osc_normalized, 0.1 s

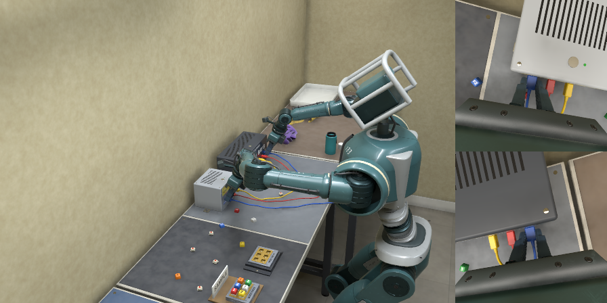R 605 -410 59, 40 1 -92, 4 -100 0, 19. L 585 48 60, 40 1 -92, 4 -100 0, 19. Base. Camera -197 1532 1066, 42 -80 -43, -89 -45 -3

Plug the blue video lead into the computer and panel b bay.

[0.014, 0.001, 0.000, 0.000, 0.000, 0.000, 1.00, 0.000, 0.000, 0.000, 0.000, 0.000, 0.000, 1.00, 0.000, 0.000, 0.000]
